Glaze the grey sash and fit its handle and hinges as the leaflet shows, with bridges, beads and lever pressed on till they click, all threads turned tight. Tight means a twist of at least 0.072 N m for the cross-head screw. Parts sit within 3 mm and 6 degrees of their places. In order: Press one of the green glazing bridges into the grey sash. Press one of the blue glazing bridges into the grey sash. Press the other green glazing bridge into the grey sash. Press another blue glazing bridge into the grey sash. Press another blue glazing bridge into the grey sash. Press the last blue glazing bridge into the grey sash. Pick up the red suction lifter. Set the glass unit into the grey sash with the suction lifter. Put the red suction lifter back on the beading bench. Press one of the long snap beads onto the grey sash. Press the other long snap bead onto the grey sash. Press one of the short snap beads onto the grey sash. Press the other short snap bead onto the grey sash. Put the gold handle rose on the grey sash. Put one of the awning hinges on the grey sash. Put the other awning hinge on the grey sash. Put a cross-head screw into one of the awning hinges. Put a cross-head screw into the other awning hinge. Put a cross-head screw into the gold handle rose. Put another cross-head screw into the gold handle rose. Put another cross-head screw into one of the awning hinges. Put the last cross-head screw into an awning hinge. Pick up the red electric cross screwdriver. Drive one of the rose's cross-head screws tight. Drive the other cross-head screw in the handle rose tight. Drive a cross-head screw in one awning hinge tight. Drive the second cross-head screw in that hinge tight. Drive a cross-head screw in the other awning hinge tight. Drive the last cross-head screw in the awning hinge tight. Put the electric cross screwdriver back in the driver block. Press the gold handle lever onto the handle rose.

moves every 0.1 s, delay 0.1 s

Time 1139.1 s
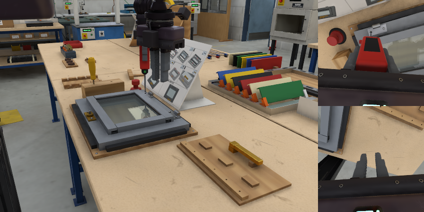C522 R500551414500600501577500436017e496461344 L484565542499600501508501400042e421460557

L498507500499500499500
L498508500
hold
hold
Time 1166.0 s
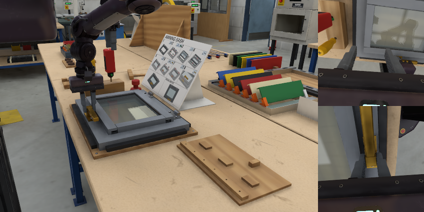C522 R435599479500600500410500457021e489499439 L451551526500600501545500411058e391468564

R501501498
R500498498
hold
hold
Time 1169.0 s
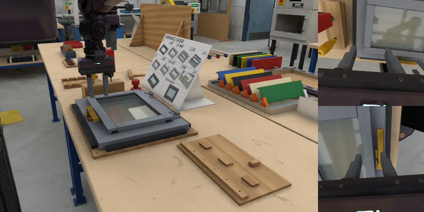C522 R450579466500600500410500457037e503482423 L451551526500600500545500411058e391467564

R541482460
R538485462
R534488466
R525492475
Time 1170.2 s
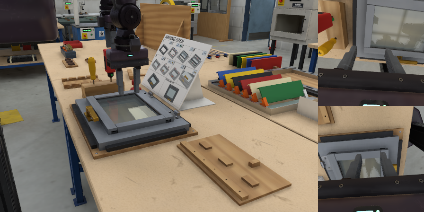C522 R477569441500600500410500457037e510471382 L451551526500600500545500411058e390468564

hold
hold
hold
hold
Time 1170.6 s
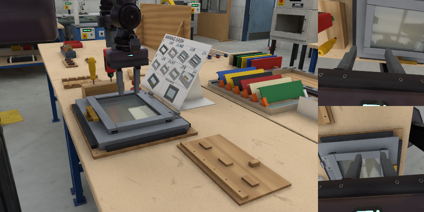C522 R477569441500600500410500457037e510471382 L451551526500600500545500411058e390468564

hold
hold
hold
hold
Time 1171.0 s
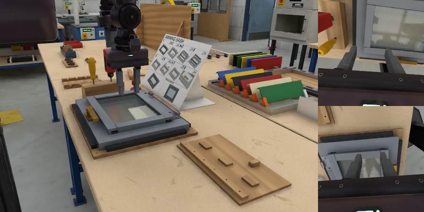C522 R477569441500600500410500457037e510471382 L451551526500600500545500411058e390468564

done
